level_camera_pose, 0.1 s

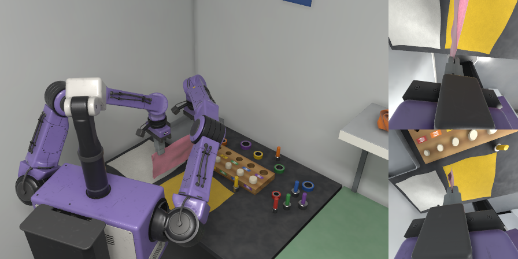R -9 944 1335, 0 100 0, 64 0 -77, 2. L -147 947 1220, 0 100 0, 64 0 -77, 2. Base. Camera 1159, -1 57 82, 100 2 0
R498736584500600500564500423002 L463737555500600500564500423002 B500500500

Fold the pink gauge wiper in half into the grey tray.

R498736584500600500564500423000 L464737555500600500564500423000 B503500512
